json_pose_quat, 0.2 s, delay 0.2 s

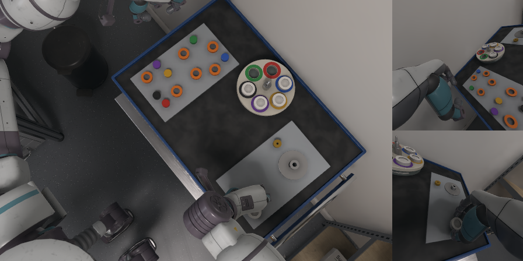R 576 -128 36, 0 0 -100, 85 -53 0, 36, tips 22 30 153, 34 86 155, 9 87 155. L 698 391 194, 1 0 -100, -94 35 -1, 24, tips 24 -27 133, 25 -89 135, 8 -54 93. Base. Camera 486 -25 1042, 10 13 -99, 77 -63 0
{"right": {"position": [0.576, -0.128, 0.036], "rotation": [0.001, -0.874, -0.487, 0.000], "gripper": 0.036, "thumb": [0.022, 0.030, 0.153], "index": [0.034, 0.086, 0.155], "middle": [0.009, 0.087, 0.155]}, "left": {"position": [0.698, 0.391, 0.194], "rotation": [0.004, -0.571, 0.821, -0.005], "gripper": 0.024, "thumb": [0.024, -0.027, 0.133], "index": [0.025, -0.089, 0.135], "middle": [0.008, -0.054, 0.093]}, "base": [0.000, 0.000, 0.000]}

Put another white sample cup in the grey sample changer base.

{"right": {"gripper": 0.019, "thumb": [0.022, 0.037, 0.152], "index": [0.033, 0.081, 0.154], "middle": [0.009, 0.083, 0.154]}, "left": {"gripper": 0.023, "index": [0.025, -0.089, 0.136], "middle": [0.009, -0.054, 0.093]}}
